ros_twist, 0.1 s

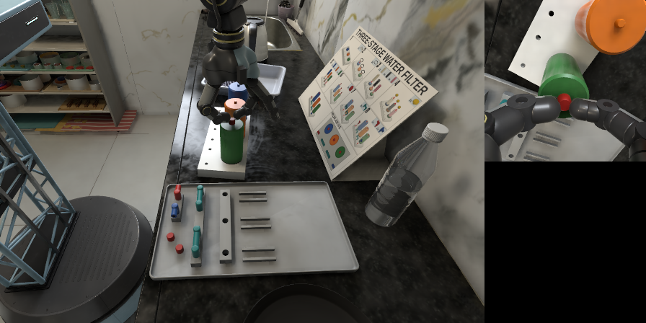R 659 -90 153, 4 1 -100, 94 33 4, 8, tips 0 -17 158, 30 101 173, 0 14 160, -30 102 173. Base. Camera 618 -618 516, 9 72 -69, 99 -10 3

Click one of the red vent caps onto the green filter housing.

twist: {linear: {x: -0.001, y: -0.001, z: -0.020}, angular: {x: 0.00, y: 0.00, z: 0.00}}
gripper: {position: 0.000}
thumb: {thumb_x: 0.000, thumb_y: 0.000, thumb_z: 0.000}
index: {index_x: 0.000, index_y: -0.018, index_z: 0.007}
middle: {middle_x: 0.000, middle_y: 0.000, middle_z: 0.000}
ring: {ring_x: 0.000, ring_y: -0.011, ring_z: 0.008}
cmd_vel: {linear: {x: 0.000, y: 0.000}, angular: {z: 0.00}}
